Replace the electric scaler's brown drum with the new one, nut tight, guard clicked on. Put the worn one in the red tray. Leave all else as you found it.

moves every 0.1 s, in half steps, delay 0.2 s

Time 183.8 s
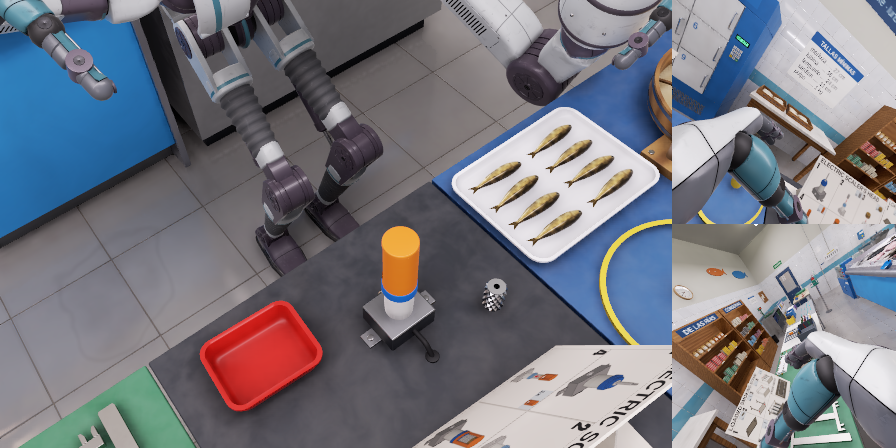C554 R427600356544541420412500452119t521486652i530630654m506630655e330631435 L596644407452535420414501552119t521513652i530370654m506370654e589732509

hold
R504502500501498503500t500503501i500497501m500496500 L497500501501502498500t500497501i500503501m500504500
R509504499502496505500t500507501i500493501m500493500 L493500502500504494500t500493501i500507501m500507500
R519508497506490513500t500510501i500490501m500490500 L485500500500508485500t500490501i500510501m500510500
R530514495509484521500t500511500i500489500m500489500 L476500501501512475500t500489500i500511500m500511500
R543520493512478529500t500510500i500490500m500489500 L466500504503518465500t500490500i500510500m500511500
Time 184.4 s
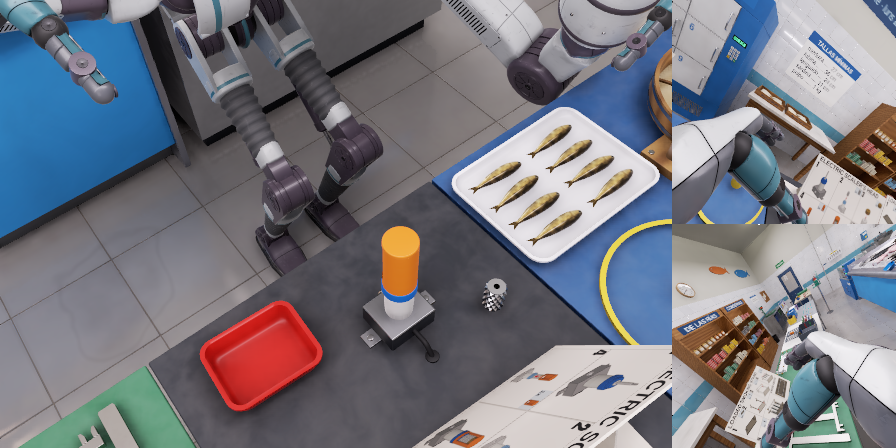C554 R429601356544545422414498449109t521493653i530622655m506624654e330630435 L594644407451538421416505554109t522507653i530378655m506377654e590732510

R554526493516472536500t500510500i500490500m500489500 L457498507503522458500t500493500i500506500m500505500
R561530492516468541500t500511500i500490500m500489500 L452498507504526452500t500486501i500508501m500505500
R563532493518464541500t500511500i500489500m500489500 L447500505503528449500t500498500i500500499m500501500
R561534492518462541500t500512500i500489500m500489500 L444500506503528448500t500498500i500502500m500505500
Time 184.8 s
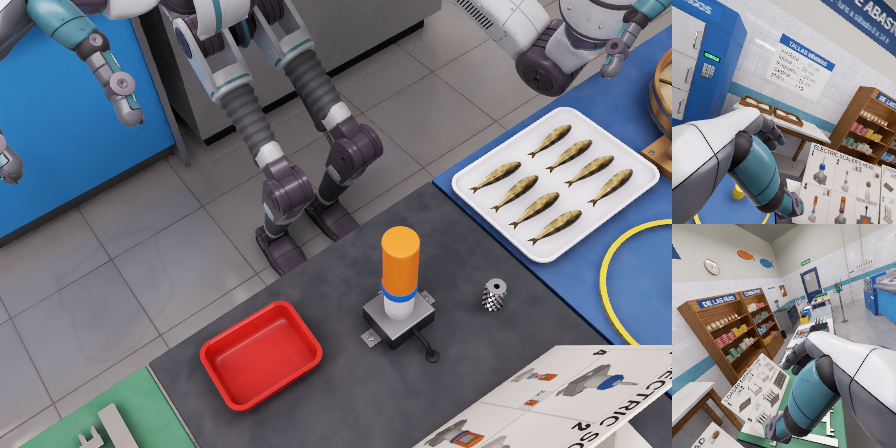C554 R440607355544563436427484434083t521506653i530609655m506610654e333620437 L586644408454554429430526566088t522495653i530388655m506386654e595728514

R560536494517462539500t500505500i500497500m500498500 L444500506503528449500t500491500i500504500m500504500
R560540496515460538500t501521498i500488499m500493499 L444500506503530449500t501474498i500516500m500509499
R558542499514458536500t500499500i500498500m500498500 L442500505503530448500t500501500i500499500m500501500
R555544498514456536500t500499500m500499500 L441502507503528448500i500496499
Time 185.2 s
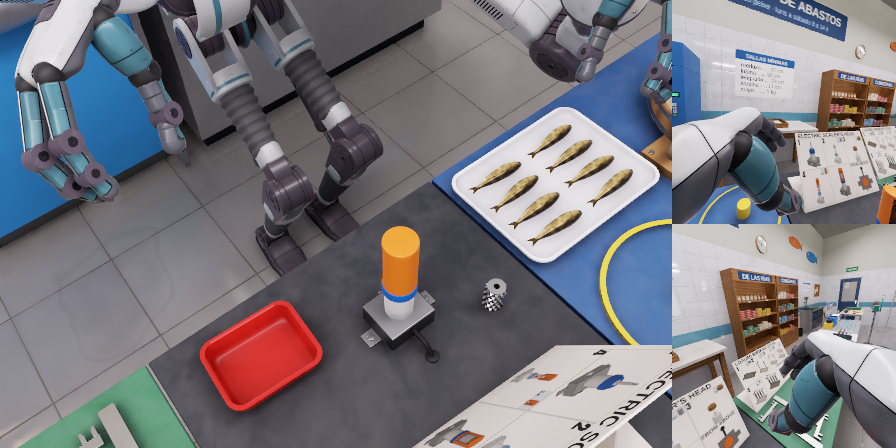C554 R452616354537582456453476415062t522518653i530599655m506601654e339610437 L575645410464571439458546578069t522483654i530395655m506392654e601721516

R550546498515454534500m500500501 L441500507503528448500t499516500
R548548497514452531500t500498500 L441502507505528448500
R546550499512452529500m500499500 L441502507505528448500
R542550497511452526500 L437504503505528450500t500501500
